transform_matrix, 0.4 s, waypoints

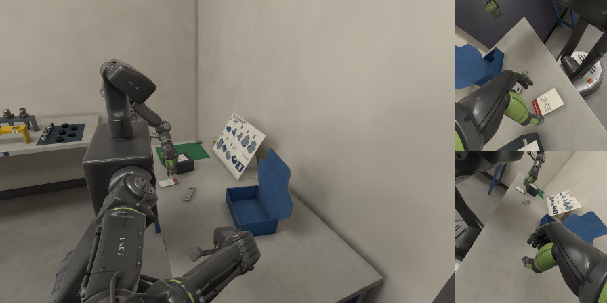R 263 -255 966, 1 17 -99, 10 98 17, 31, tips 15 24 124, 21 70 125, 4 70 125, -12 70 122, -28 72 109. L 171 402 889, -1 -1 -100, -17 99 -1, 76, tips 15 -2 124, 24 -92 125, 6 -93 125, -10 -40 66, -22 -39 59. Base. Camera 96 -727 1569, 30 84 -45, 95 -31 5
right matrix: -0.995 0.102 0.007 0.263 0.102 0.980 0.171 -0.255 0.011 0.170 -0.985 0.966; gripper: 0.031; thumb: 0.015 0.024 0.124; index: 0.021 0.070 0.125; middle: 0.004 0.070 0.125; ring: -0.012 0.070 0.122; little: -0.028 0.072 0.109
left matrix: -0.986 -0.166 -0.005 0.171 -0.166 0.986 -0.009 0.402 0.007 -0.008 -1.000 0.889; gripper: 0.076; thumb: 0.015 -0.002 0.124; index: 0.024 -0.092 0.125; middle: 0.006 -0.093 0.125; ring: -0.010 -0.040 0.066; little: -0.022 -0.039 0.059
base: 0.000 0.000 0.000

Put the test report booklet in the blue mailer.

right matrix: -0.995 0.102 0.006 0.264 0.102 0.980 0.171 -0.254 0.011 0.170 -0.985 0.966; gripper: 0.030; middle: 0.004 0.071 0.125
left matrix: -0.985 -0.174 0.001 0.170 -0.174 0.985 -0.015 0.402 0.001 -0.015 -1.000 0.813; gripper: 0.075; thumb: 0.015 -0.001 0.124; middle: 0.006 -0.092 0.125
